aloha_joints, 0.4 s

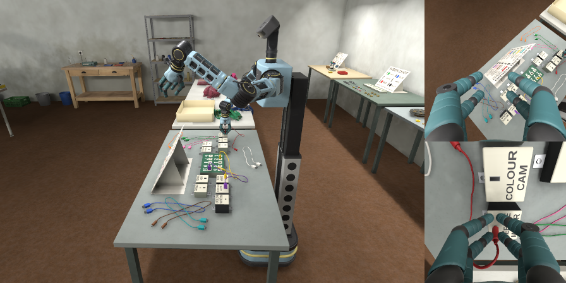R joints 17 68 -62 111 45 -67 49, 311 -329 93, -1 -12 -99, 100 0 -1, 3, tips 19 -10 131, 19 9 131, -19 11 132, -19 -11 131. L joints 86 57 -46 71 -88 99 -119, 575 362 594, 39 -40 -83, -71 -70 0, 40, tips 19 28 131, 19 -28 131, -19 -28 131, -19 28 131. Torso joints 902. Base. Camera 321 1536 888, 5 -90 -43, -100 -4 -2
[1.508, 0.991, -0.802, 1.242, -1.530, 1.729, -2.085, 0.36, 0.019, 0.028, 0.131, 0.019, -0.028, 0.131, -0.019, -0.028, 0.131, -0.019, 0.028, 0.131, 0.290, 1.181, -1.083, 1.940, 0.784, -1.169, 0.863, 0.02, 0.019, -0.010, 0.131, 0.019, 0.009, 0.131, -0.019, 0.011, 0.132, -0.019, -0.011, 0.131, 0.902, 0.000, 0.000, 0.000]

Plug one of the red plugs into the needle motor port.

[1.511, 0.986, -0.804, 1.237, -1.533, 1.729, -2.085, 0.36, 0.019, 0.028, 0.131, 0.019, -0.028, 0.131, -0.019, -0.028, 0.131, -0.019, 0.028, 0.131, 0.283, 1.152, -1.091, 1.897, 0.775, -1.146, 0.852, 0.02, 0.019, -0.010, 0.131, 0.019, 0.009, 0.131, -0.019, -0.020, 0.114, -0.019, 0.020, 0.112, 0.902, 0.000, 0.000, 0.000]
